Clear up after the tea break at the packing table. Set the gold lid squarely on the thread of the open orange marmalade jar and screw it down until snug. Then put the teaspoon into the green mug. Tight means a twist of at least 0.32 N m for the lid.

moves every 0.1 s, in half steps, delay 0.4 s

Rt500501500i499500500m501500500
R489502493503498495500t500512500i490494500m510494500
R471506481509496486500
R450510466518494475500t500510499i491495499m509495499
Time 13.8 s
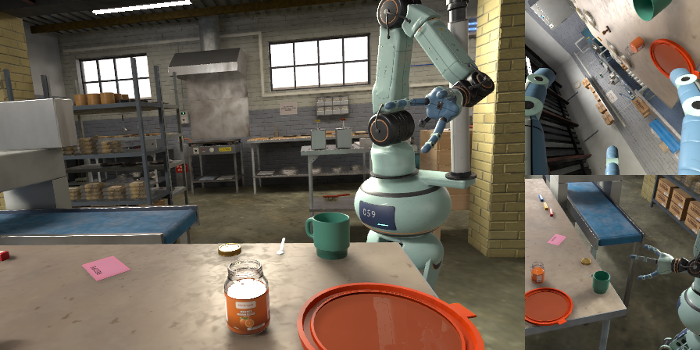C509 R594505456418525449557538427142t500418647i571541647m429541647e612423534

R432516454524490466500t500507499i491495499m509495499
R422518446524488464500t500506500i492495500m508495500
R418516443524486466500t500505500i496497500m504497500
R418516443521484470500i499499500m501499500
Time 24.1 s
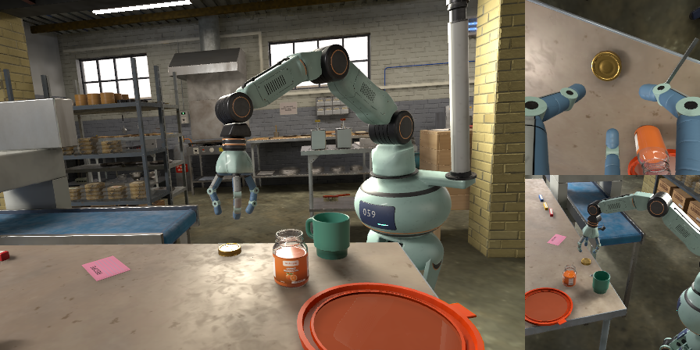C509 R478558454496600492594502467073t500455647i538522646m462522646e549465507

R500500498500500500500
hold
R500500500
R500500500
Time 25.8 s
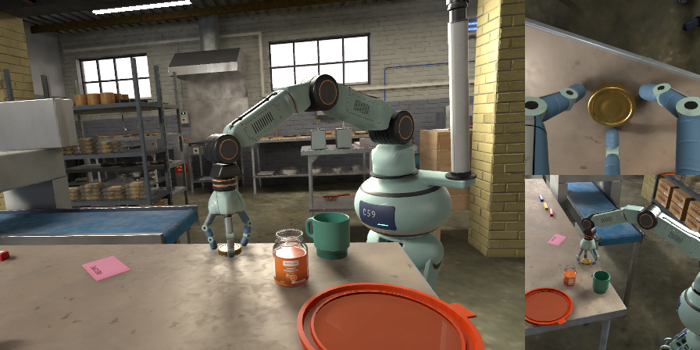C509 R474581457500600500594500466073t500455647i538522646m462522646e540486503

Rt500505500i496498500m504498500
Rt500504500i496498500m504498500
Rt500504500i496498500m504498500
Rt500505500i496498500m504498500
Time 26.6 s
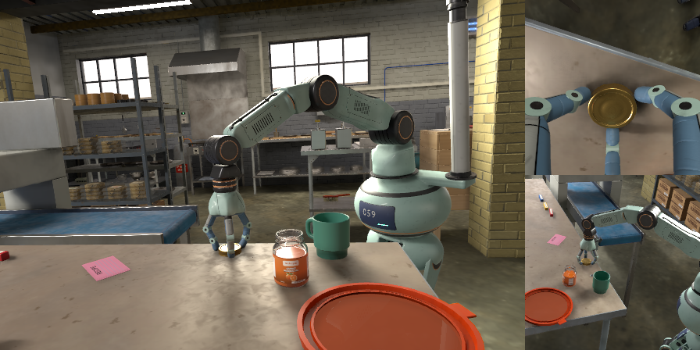C509 R474582457500600500594500466059t500463646i533519646m467519646e540486503

R500496500t500533485i460477475m540476475
R505482495t500533485m539477476
R511462486498500502500m538477476
R519440480488498510500i462477476
R524422475478496518500
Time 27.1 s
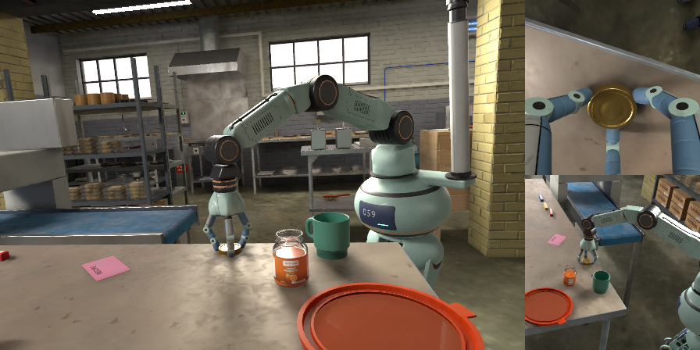C509 R474582457500600500594500466054t500465646i530518646m470518646e540486503

R531412470475494521500
R536414465475494519500
R543420456480494516500
R548430451485494513500
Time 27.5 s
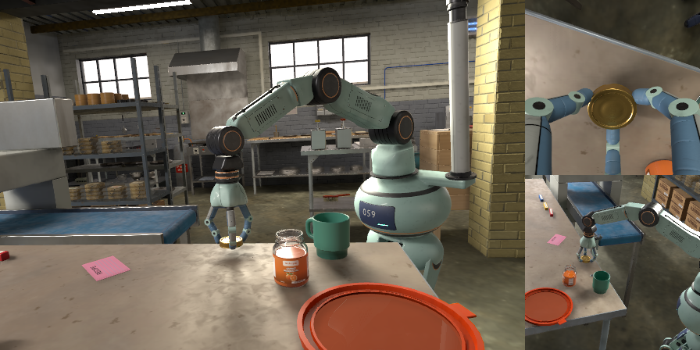C509 R476574454497600496594501466053t500466646i530518646m470518646e543478504

R554442442490494510500
R561454436492494507500
R565470430498494502500
R567482429502494500500
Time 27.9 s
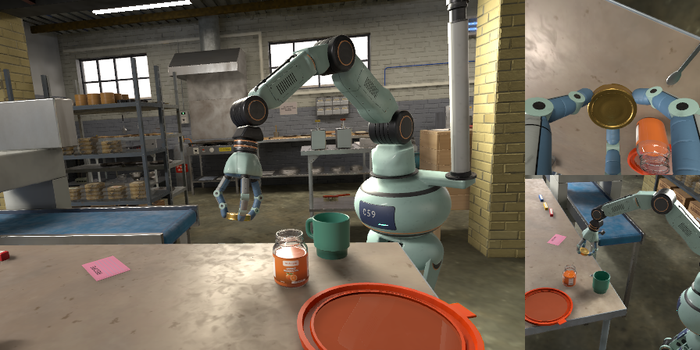C509 R483556446484596478595509470053t500466646i530518646m471518646e555457508

R567494429505494497500
R564498432507494495500
R551500446505494497500
R537500461502496500500
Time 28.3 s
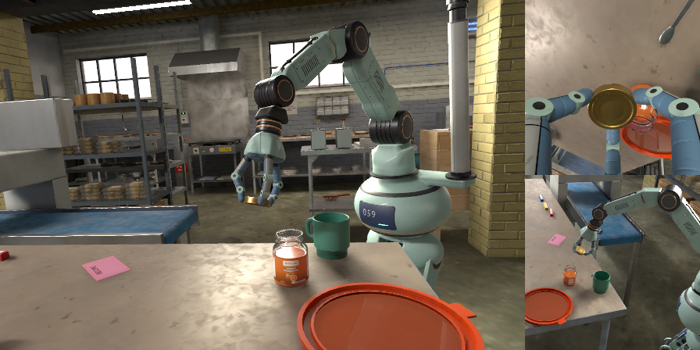C509 R496545432479594472595513473053t500466646i530518646m471518646e565450506

R519500480
hold
hold
hold
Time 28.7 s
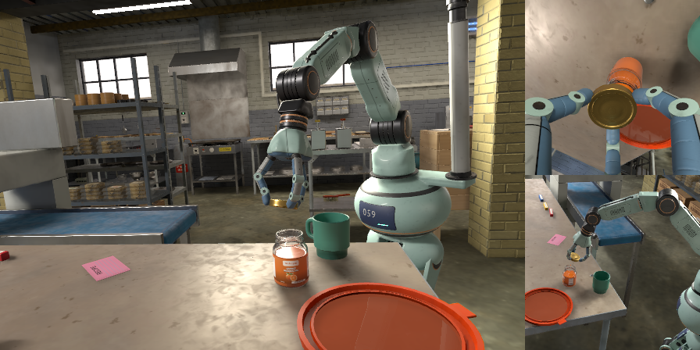C509 R510544417482595475597513478053t500466646i530518646m471518646e570453498

hold
R500518498502500498500
R498536498505500495500i462476476m537476476
R498546498505500495500
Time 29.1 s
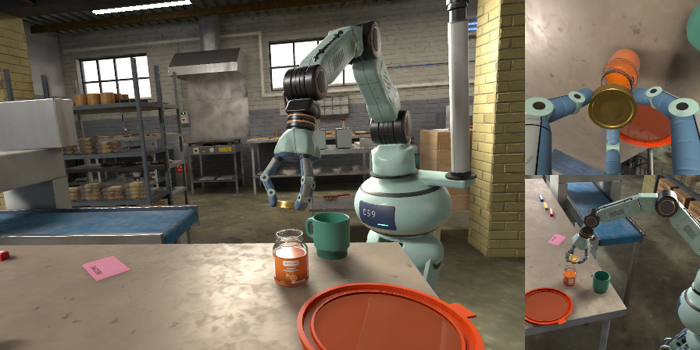C509 R512544416482595475597513478053t500466646i530518646m471518646e570453498

R498542498505500497500
R498530498505500497500
R497518495505500497500
R493510492505500497500
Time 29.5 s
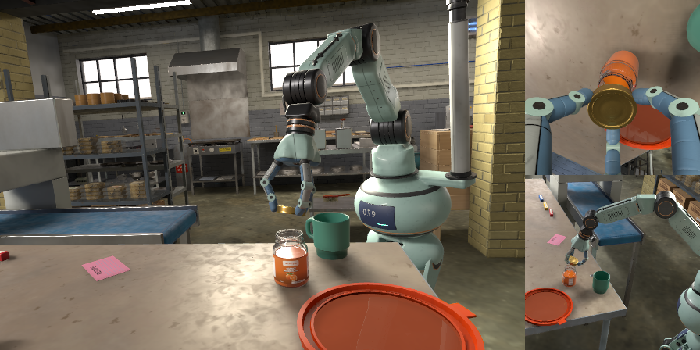C509 R512549415484596477597511479053t500466646i530518646m470518646e568457495

R492506490507500495500
R492504488512500490500
R492506488520500486500
R494508490522500482500
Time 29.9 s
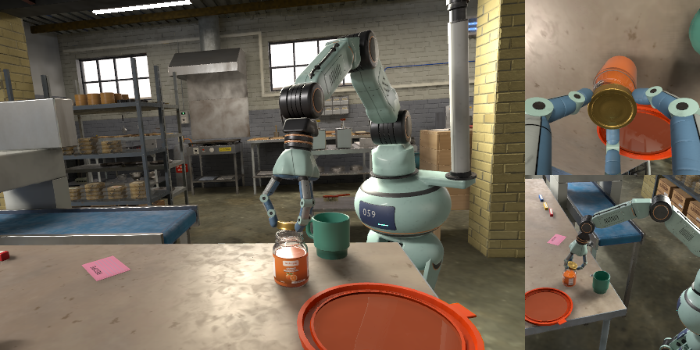C509 R512555415486597480597510479053t500465646i530518646m471518645e567460493

R495512493520500484500
R498514498512500490500
R500516500
R500510502
